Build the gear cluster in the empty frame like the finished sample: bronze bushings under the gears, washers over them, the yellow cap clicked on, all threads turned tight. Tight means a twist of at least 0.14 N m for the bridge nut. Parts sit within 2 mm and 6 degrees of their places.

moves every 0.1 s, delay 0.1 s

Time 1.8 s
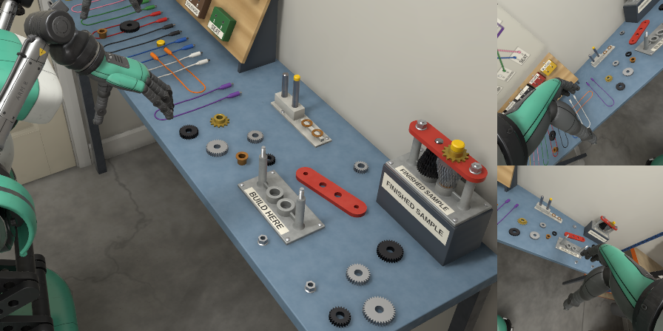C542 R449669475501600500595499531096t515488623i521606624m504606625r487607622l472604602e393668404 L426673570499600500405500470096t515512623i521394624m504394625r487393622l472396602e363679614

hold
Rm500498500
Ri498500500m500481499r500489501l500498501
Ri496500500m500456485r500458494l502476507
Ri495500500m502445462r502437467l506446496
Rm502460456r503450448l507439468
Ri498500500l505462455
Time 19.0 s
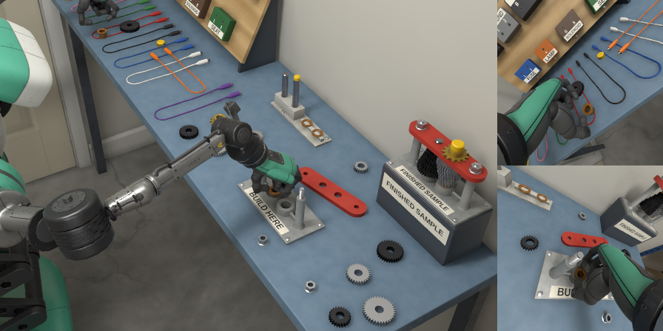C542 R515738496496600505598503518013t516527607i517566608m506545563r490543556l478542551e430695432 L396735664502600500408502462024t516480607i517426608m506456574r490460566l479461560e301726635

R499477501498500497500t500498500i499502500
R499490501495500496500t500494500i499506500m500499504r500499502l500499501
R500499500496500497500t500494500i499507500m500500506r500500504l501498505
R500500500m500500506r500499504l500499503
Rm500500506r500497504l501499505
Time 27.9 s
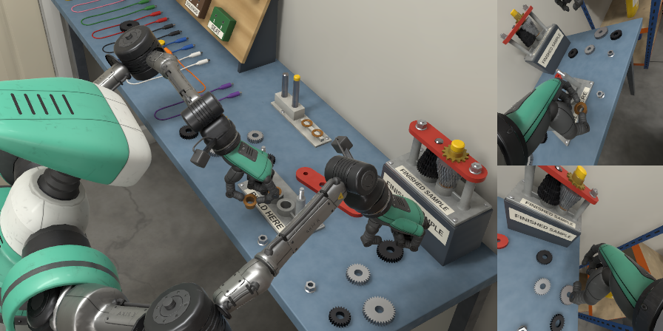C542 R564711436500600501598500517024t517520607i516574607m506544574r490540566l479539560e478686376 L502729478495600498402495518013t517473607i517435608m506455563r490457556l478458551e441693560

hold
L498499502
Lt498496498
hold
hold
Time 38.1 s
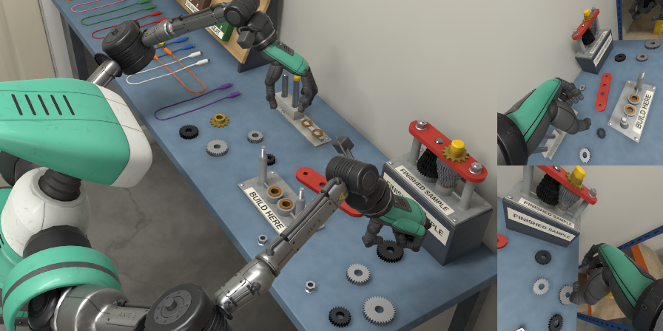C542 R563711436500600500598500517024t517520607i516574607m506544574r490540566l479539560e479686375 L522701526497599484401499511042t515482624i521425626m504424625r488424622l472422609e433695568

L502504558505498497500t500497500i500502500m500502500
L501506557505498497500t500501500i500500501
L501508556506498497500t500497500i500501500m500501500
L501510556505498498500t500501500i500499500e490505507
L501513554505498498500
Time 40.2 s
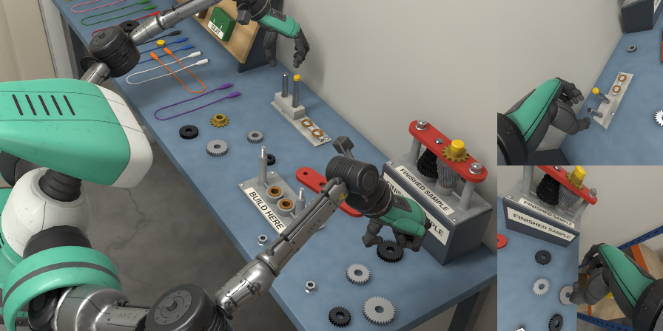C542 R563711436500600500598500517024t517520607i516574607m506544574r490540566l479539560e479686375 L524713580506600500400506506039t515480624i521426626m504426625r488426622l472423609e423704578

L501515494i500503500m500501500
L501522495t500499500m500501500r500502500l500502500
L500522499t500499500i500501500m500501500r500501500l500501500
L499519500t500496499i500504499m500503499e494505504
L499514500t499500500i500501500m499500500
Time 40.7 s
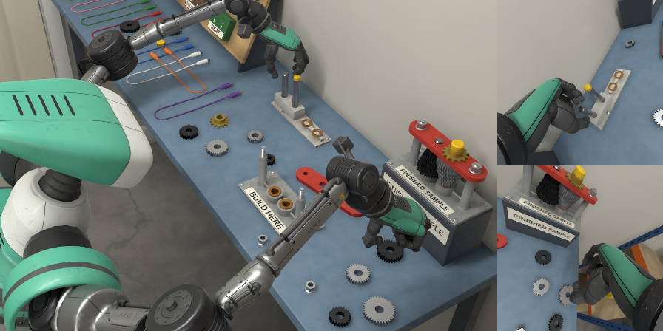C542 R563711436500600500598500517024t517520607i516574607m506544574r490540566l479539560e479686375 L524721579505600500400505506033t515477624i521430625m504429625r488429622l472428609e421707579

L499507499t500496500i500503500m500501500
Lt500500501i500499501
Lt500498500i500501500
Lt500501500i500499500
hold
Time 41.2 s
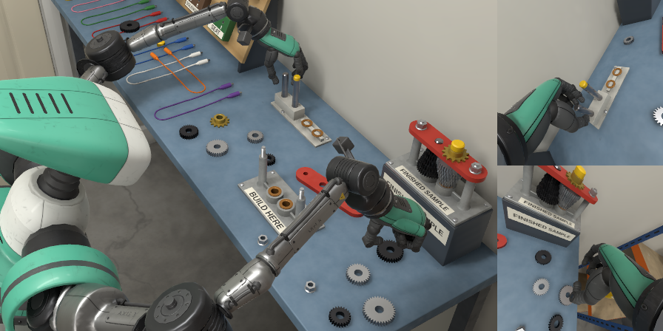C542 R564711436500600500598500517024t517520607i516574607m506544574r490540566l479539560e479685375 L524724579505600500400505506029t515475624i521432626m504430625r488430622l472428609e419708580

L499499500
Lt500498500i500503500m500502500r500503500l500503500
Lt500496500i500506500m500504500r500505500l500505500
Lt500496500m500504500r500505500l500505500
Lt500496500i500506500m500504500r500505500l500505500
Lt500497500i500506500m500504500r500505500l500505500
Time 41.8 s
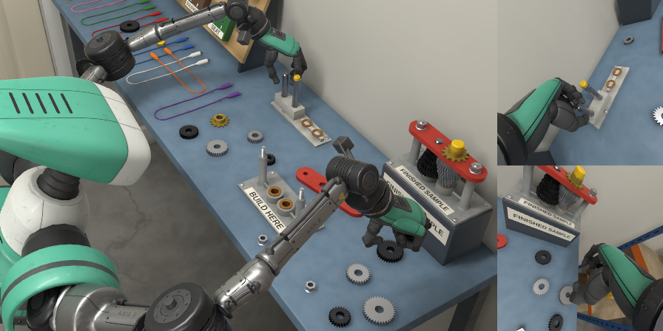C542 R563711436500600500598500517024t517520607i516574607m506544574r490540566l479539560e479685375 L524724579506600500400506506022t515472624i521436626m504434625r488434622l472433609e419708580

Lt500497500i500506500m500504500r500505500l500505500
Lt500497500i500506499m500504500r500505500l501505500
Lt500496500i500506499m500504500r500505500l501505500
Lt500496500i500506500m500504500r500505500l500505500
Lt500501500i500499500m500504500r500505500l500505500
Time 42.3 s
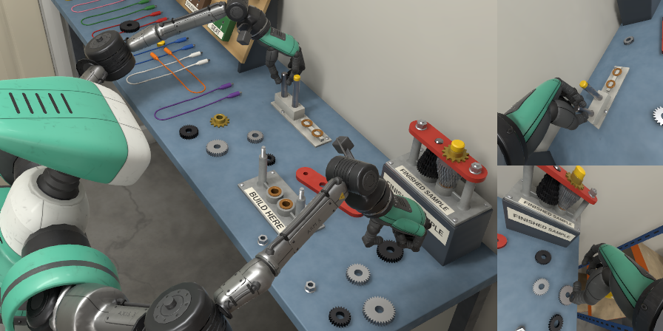C542 R563711436500600500598500517024t517520607i516574607m506544574r490540566l479539560e479685375 L524724579506600500400506506011t515468624i521444625m504440625r488442622l473440609e419708580

Lt500499500i500501499m499500500r500505500l500505500
Lt500493498i499504498m500501499l500503500
Lt501487496i499507498m500501499
Lt500490497m501502499
Lm500504499
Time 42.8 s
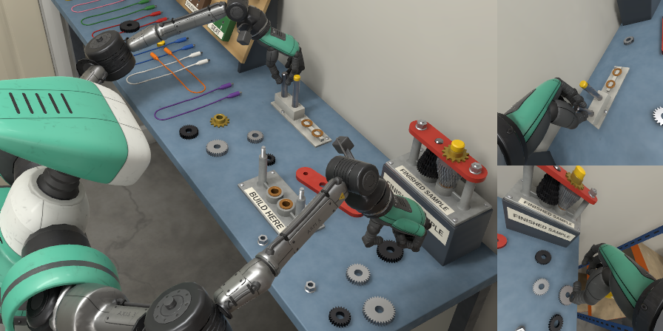C542 R563711436500600500598500517024t517520607i516574607m506544574r490540566l479539560e479685375 L524724579505600500400506506007t515465624i521445625m504441625r488448622l472446609e419708580

Lt500492498
Lt501491498i500506498m500505498r500501500l500501500
Lt501490497i500507498
Lm501505498
Lt500490497m501506498r500501500l500501500
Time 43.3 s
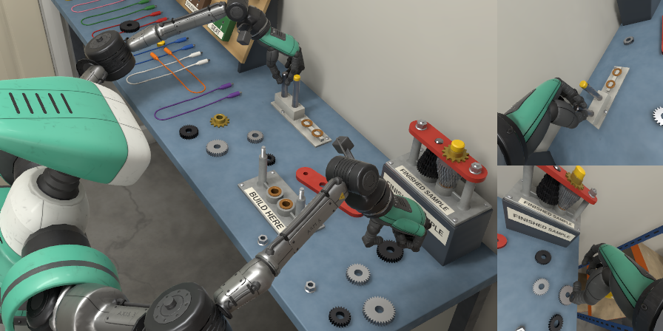C542 R563711436500600500598500517024t517520607i516574607m506544574r490540566l479539560e479685375 L524724579506600500400506506005t515464624i521447625m503441625r488449622l472447609e419708580

L500492500
L500479500
L500462500t500489497
L499449498t500488496i499506497m501508496
L498444494
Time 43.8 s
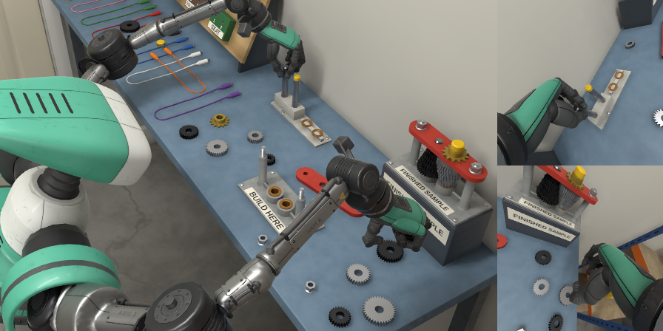C542 R564711436500600500598500517024t517520607i516574607m506544574r490540566l479539560e479685375 L524719579505600499400505506005t515464624i522448625m504440626r488450622l472448609e422705579

L498443488t501487496m500509496r500501500l501501500e516469481
L498446481i499505499e513468479
L497450474
L495455465
L493463457t500488496m502511495
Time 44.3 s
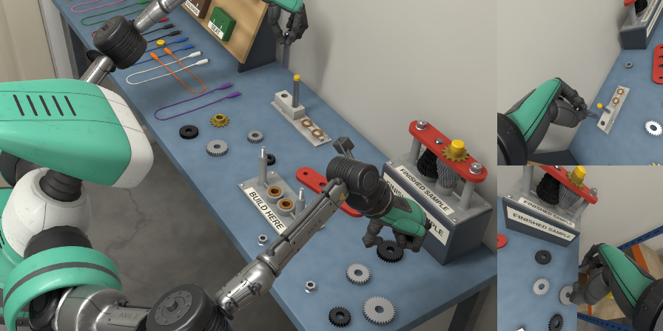C542 R564711436500600500598500517024t517520607i516574607m506544574r490540566l479539560e479686375 L523690572506600499400506506002t516462624i521450625m503440626r488451622l473449609e429691569

L493472451
L494482447500501500500
L494491445e501492494
L493497444e500494496
L492503444e500496497
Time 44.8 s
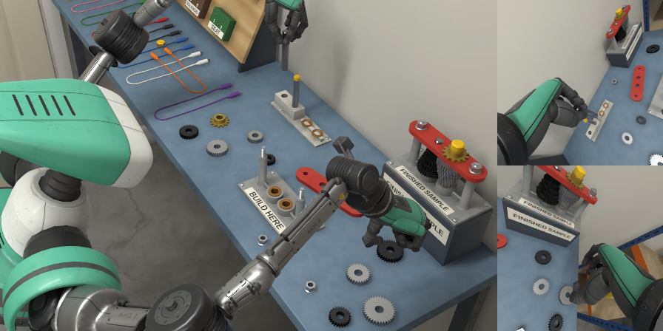C542 R564711436500600500598500517024t517520607i516574607m506544574r490540566l479539560e479686375 L520678547506600500400506506002t516463624i521451625m504440626r488451622l473449609e431685564

L492510445500501500500
L493516446
L494519447
L494523449t499488496i500503499r500501500
L493527452500501500500e506502496
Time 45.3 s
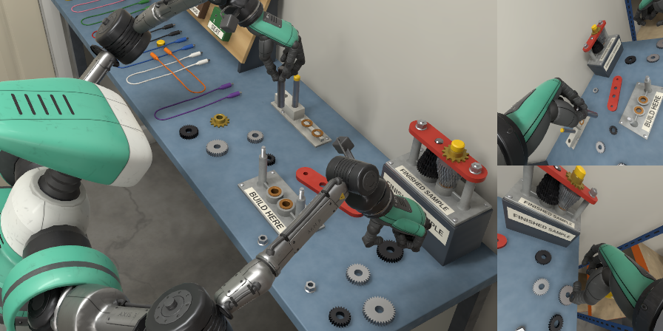C542 R564711436500600500598500517024t517520607i516574607m506544574r490540566l479539560e479685375 L517684520506600500400506507002t516463624i521451625m504440626r488451622l473449609e433684562

L494533456e506503497
L495537460e508506497
L496540467e507509500
L496539476e505510502
L498532486e503510504
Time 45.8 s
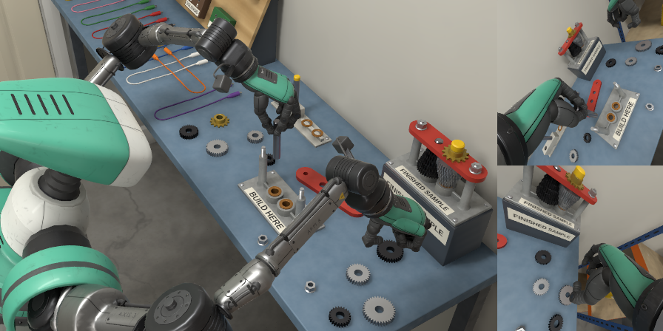C542 R563711436500600500598500517024t517520607i516574607m506544574r490540566l479539560e479685375 L515699500506600501400506508002t516463624i521451625m504440626r488452622l473449609e437687560

L499524494e502509504
L499513498
L499505500t498488496i500502499m500512494
L500500500
hold
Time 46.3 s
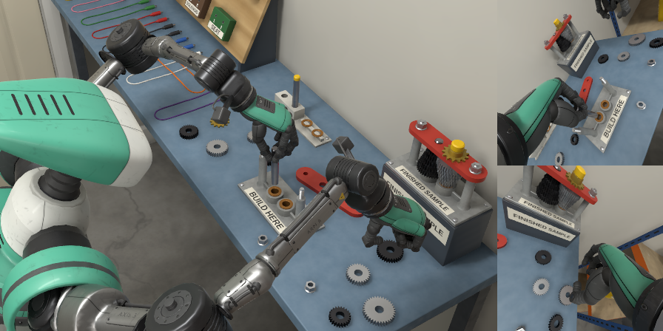C542 R563711436500600500598500517024t517520607i516574607m506544574r490540566l479539560e479686375 L514712494506600500400506508002t516463624i521451625m504440626r488452622l473449609e438690562

L499499500
hold
hold
hold
L500500500
L500503499
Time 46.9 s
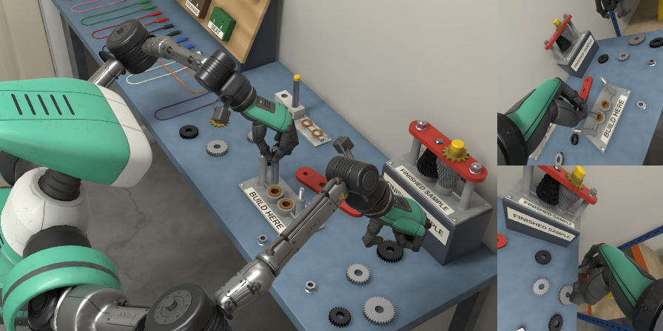C542 R563711436500600500598500517024t517520607i516574607m506544574r490540566l479539560e479686375 L514712494506600500400506508002t516463624i521451625m503440626r488452622l473449609e438690562

L500505499501500501500
L500505499
L500505499
L500505499501500500500
L500505499501500501500
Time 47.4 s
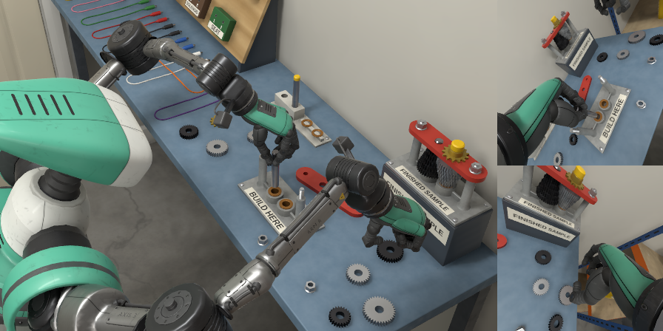C542 R563711436500600500598500517024t517520607i516574607m506544574r490540566l479539560e479686375 L514715494505600501400505508002t516463624i521451625m503440626r488452622l473449609e438691561

L500505499501500501500
L500505499
L499505500t497488496i499501500
L499505500
L500505500
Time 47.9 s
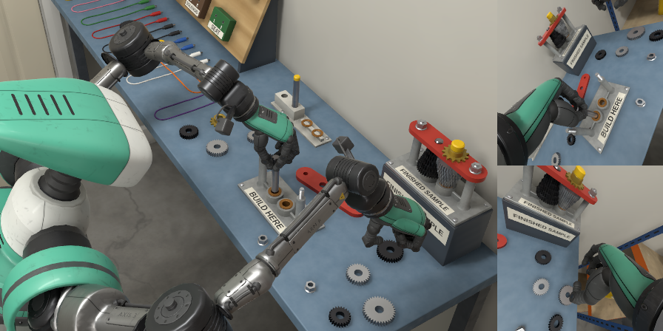C542 R563711436500600500598500517024t517520607i516574607m506544574r490540566l479539560e479686375 L514717494504600502400504508002t516463624i521451625m503440626r488452622l473449609e439692561

L500505500
L500505500
L499505500
L499505500
L499505500
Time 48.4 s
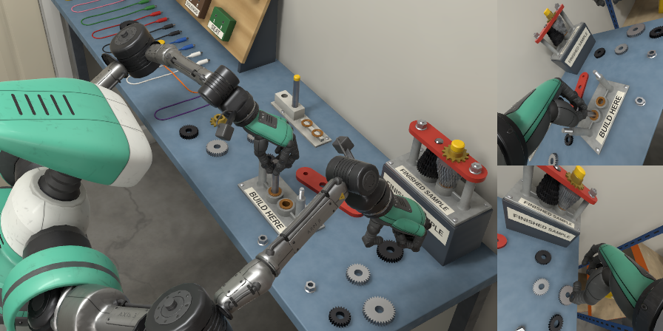C542 R563711436500600500598500517024t517520607i516574607m506544574r490540566l479539560e479686375 L514721494504600502400504508002t515463624i521451625m503440626r488452622l473449609e439693562

L500504500
L500503500
hold
hold
hold
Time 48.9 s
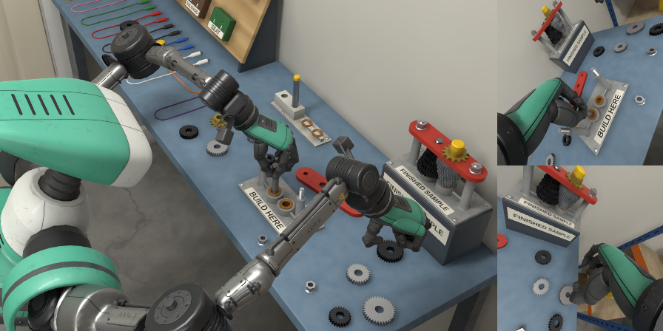C542 R563711436500600500598500517024t517520607i516574607m506544574r490540566l479539560e479686375 L514723494504600502400504508002t515463624i521451625m503440626r488452622l473449609e439694563

Lt498494498m501506497
Lt500499500i500501500m500501500
Lt500501500i500499500m500499500r500499500l500499500
Lt500501500i500498500m500499500r500498500l500498500
Lt500502499i500496500m500498499r500497500l500497500
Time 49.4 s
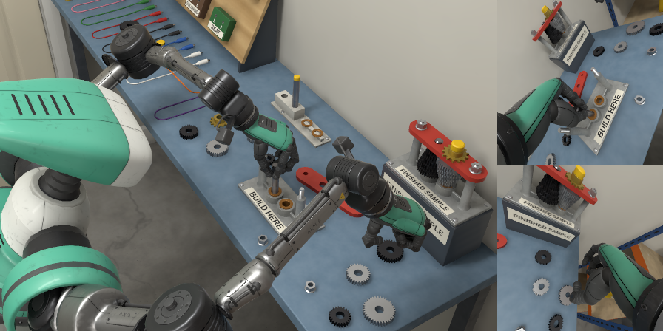C542 R563711436500600500598500517024t517520607i516574607m506544574r490540566l479539560e479686375 L514723494504600502400504508004t515464625i521451625m503439626r488452622l473449609e439694563

Lt500502500i500491502m500497500r500496500l500496500
Lt500507500i500484501m500493500r500489500l500488500
Lt500511500i500480500m501490499r500486500l500484500
Lt500508500i501485499m501493499
Lm501498500r500490500l500492500
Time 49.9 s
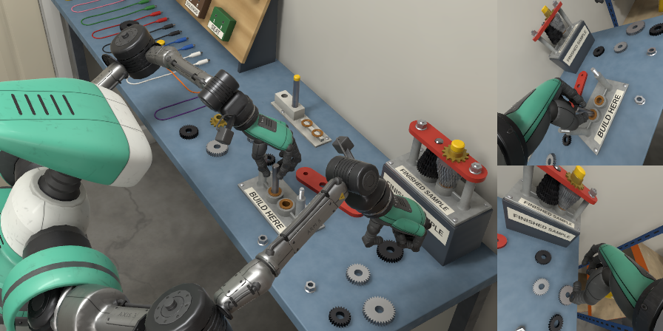C542 R563711436500600500598500517024t517520607i516574607m506544574r490540566l479539560e479686375 L514723494504600502400504508021t515471624i520440626m503432626r488440622l473437609e439694563

Lm500502500l500496500
hold
L500492500e498493498
L500478500
L501464506
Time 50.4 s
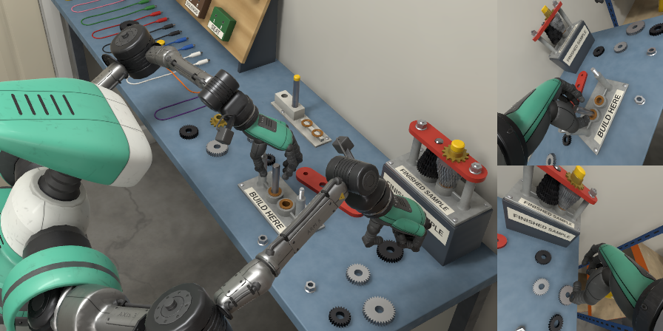C542 R563711436500600500598500517024t517520607i516574607m506544574r490540566l479539560e479685375 L514723494504600502400504508030t515476624i521431626m504430625r488431622l473428609e439694562

L502460516500499500500
L506465531
L509477546500498500500
L510487555499497499500e484505517
L511493559499497499500e483507518
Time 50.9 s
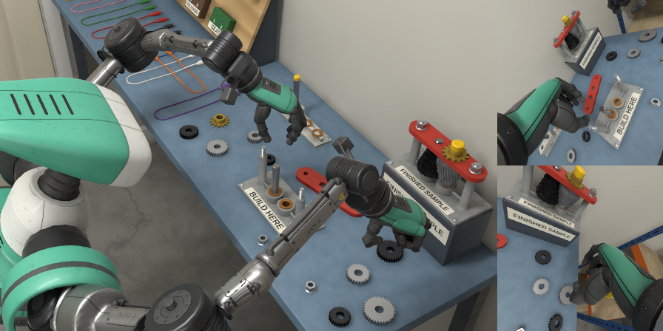C542 R563711436500600500598500517024t517520607i516574607m506544574r490540566l479539560e479685375 L516707502504600502400504507030t515476624i521431626m504431625r488430622l473428609e436690563

L511494559500497499500e486508515
L511496558500497500500e489508512
L511498558500497500500e491508510
L511498558e491508509
L511499558500498499500e494507507
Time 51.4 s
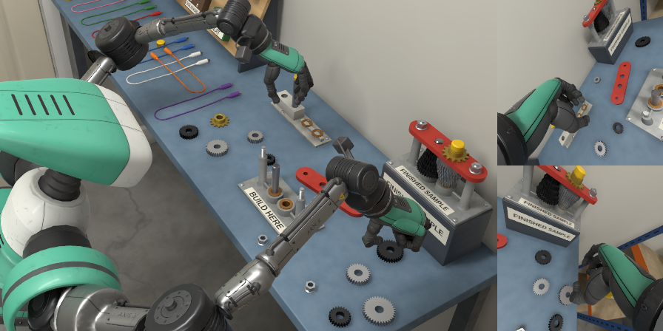C542 R563711436500600500598500517024t517520607i516574607m506544574r490540566l479539560e479686375 L522703535504600501400504501030t515476624i521431626m504431625r488430622l473428609e429694570

L511500558499497499500e496506505
L511503555499497499500e499505503
L510506550500497500500
L508506538
L504507524
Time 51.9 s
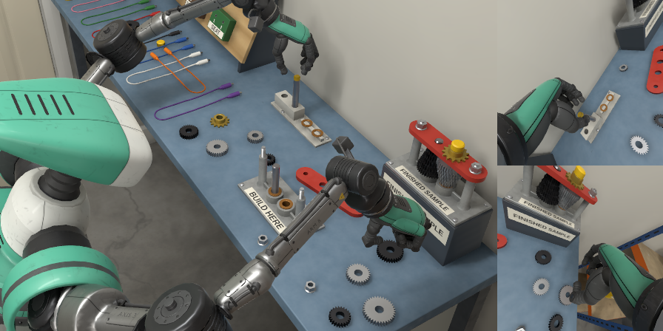C542 R563711436500600500598500517024t517520607i516574607m506544574r490540566l479539560e479685375 L528705563505600500400505497030t515476624i521431626m504431625r488430622l473428609e428697572

L502506513500499499500
hold
hold
hold
hold
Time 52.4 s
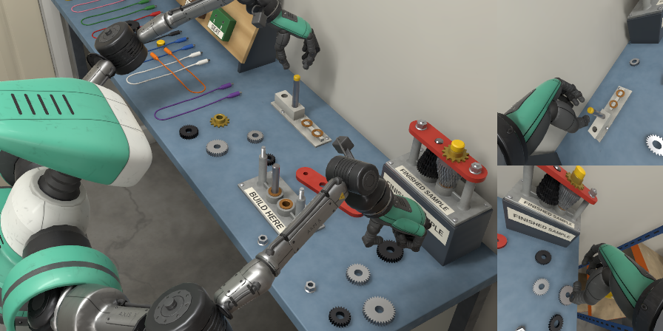C542 R563711436500600500598500517024t517520607i516574607m506544574r490540566l479539560e479685375 L529707570505600500400505496030t515476624i521431626m504431625r488430622l473428609e428699573

hold
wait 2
L501508497
L502517495
L501523497
L500523499
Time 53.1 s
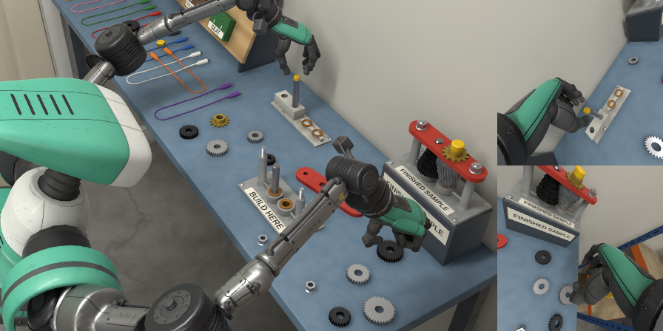C542 R563711436500600500598500517024t517520607i516574607m506544574r490540566l479539560e479685375 L530711569505600500400505496030t515476624i521431626m504431625r488430622l473428609e428700574

L500520500
L500516499
L499509500
L499503500
hold
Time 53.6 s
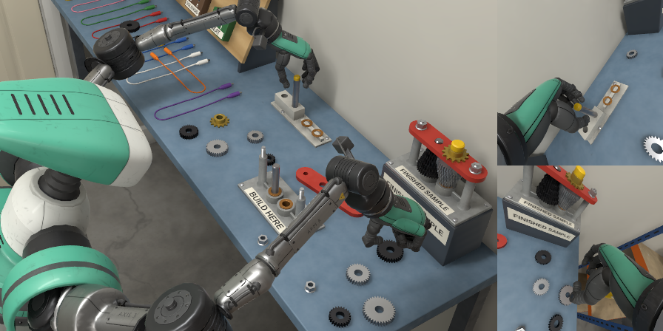C542 R563711436500600500598500517024t517520607i516574607m506544574r490540566l479539560e479685375 L530720569505600500400505496030t515476624i521431626m504431625r488430622l473428609e426704576

hold
Lt500494500i500506500m500505500r500505500l500505500
hold
Lt500495500i500506500m500505500r500505500l500505500
Lt500496500i500506500m500505500r500505500l500505500
Lt500496500i500506500m500505500r500505500l500505500
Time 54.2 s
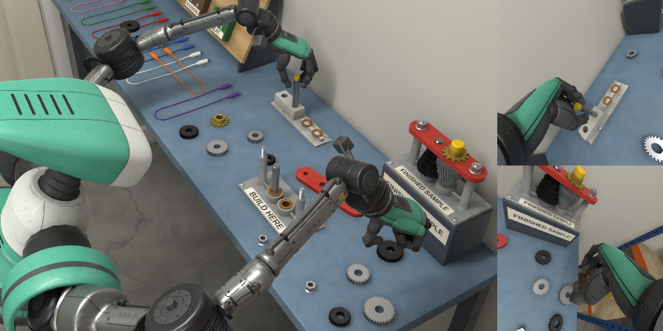C542 R563711436500600500598500517024t517520607i516574607m506544574r490540566l479539560e479685375 L530720569505600500400505496019t515470624i521437626m504435625r488435622l473433609e426705576

Lt500496500i500507500m500505500r500506500l500505500
Lt500496500i500507499m500505500r500506500l500505500
Lt500501500i500501499m500505500r500506500l500505500
Lm500505500r500506500l500505500
Lt501494498i499504499m500500499r500505500l500506500
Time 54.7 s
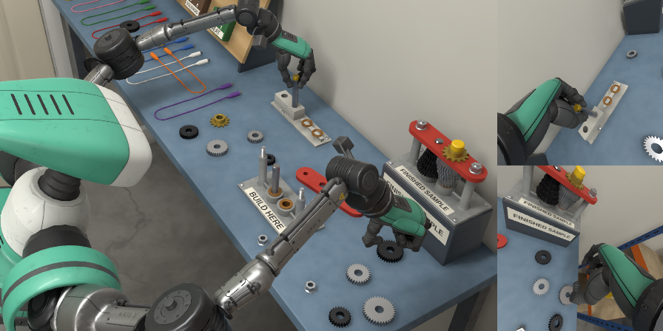C542 R563711436500600500598500517024t517520607i516574607m506544574r490540566l479539560e479685375 L530719569505600500400505496010t515468625i522444626m504443626r488444622l472441609e426704576

Lt501487497i499507499m500500499
Lt500488497
Li500507498m501502499
Lt501490497i500508497m501504498
Li499508497
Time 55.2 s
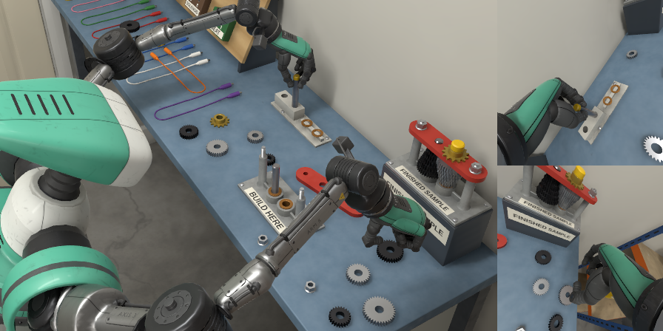C542 R563711436500600500598500517024t517520607i516574607m506544574r490540566l479539560e479685375 L530719569505600500400505496008t515465624i521444626m504442626r488449622l472447609e426704576

hold
hold
L500486500t501489496e501491497
L500471498i499508497
L498458488501501500500t502488496
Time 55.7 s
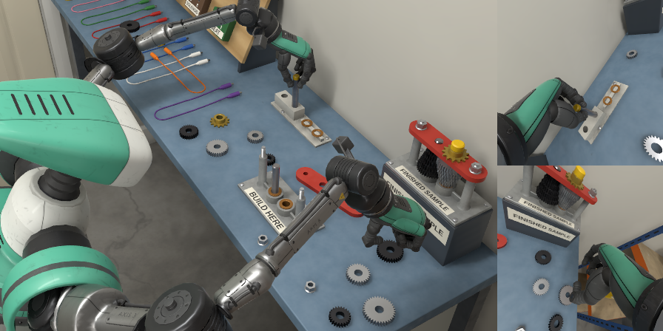C542 R563711436500600500598500517024t517520607i516574607m506544574r490540566l479539560e479686375 L530719569505600500400505496007t515466624i521445626m504442625r488449622l472447609e426704576

L496456475501502500500t502486496i499509497m500505498
L494461462500503500500
L494469453500503500500i500510496
L494474449500504500500e506484488
L493477447500504500500e505485488
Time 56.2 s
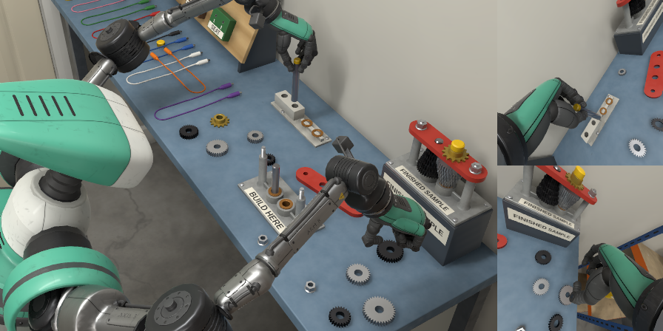C542 R563711436500600500598500517024t517520607i516574607m506544574r490540566l479539560e479686375 L528700555505600500400505499007t515465624i521445626m504442625r488449622l472447609e430695570

L492478446500504500500e507485486
L492482445500504500500e509487485
L493484445500504500500e508487484
L493486445500504500500e509486482
L492490444500504500500
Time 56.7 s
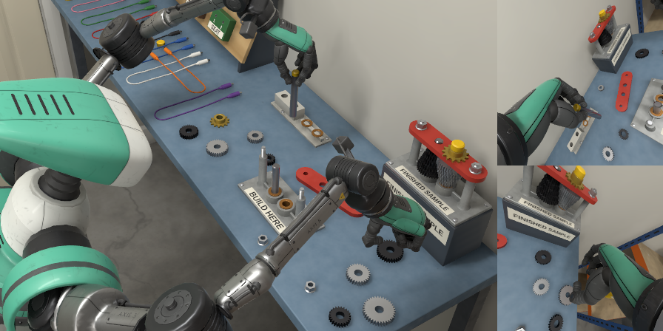C542 R564711436500600500598500517024t517520607i516574607m506544574r490540566l479539560e479685375 L525690528506600500400506506006t515465624i522446625m504442625r488449622l472447609e434687563

L492494443500504500500
L492500444500504500500
L493508445500504500500e510495483
L493519450499504500500e509499488
L494529456499504500500e508504494
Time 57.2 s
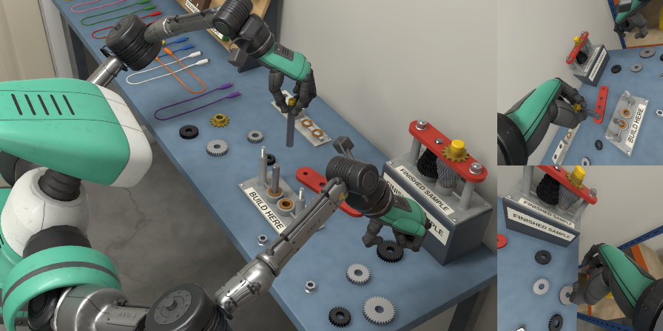C542 R563711436500600500598500517024t517520607i516574607m506544574r490540566l479539560e479686375 L521689500506600500401506513006t515465624i522446625m504442625r488449622l472447609e440683553

L496536470
L497536482
L498530492500500500500
L499519497
L500509499
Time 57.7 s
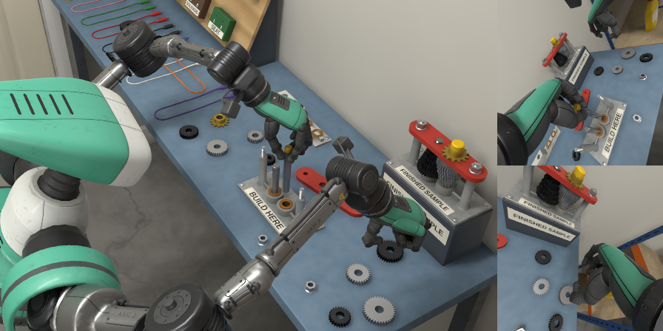C542 R563711436500600500598500517024t517520607i516574607m506544574r490540566l479539560e479685375 L520705486506600500401506516006t515465624i522446625m504442626r488449622l472447609e443687553

hold
hold
Lt503487496
hold
hold
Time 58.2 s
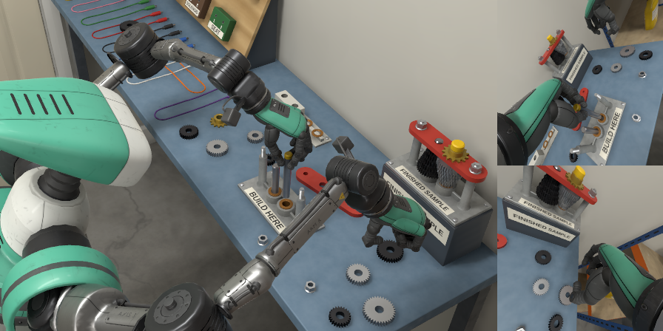C542 R563711436500600500598500517024t517520607i516574607m506544574r490540566l479539560e479685375 L520708485506600500401506516006t515465624i522446625m504442626r488449622l472447609e443688554

hold
L499500500
L499502500
L499504501501500499500
L500505501
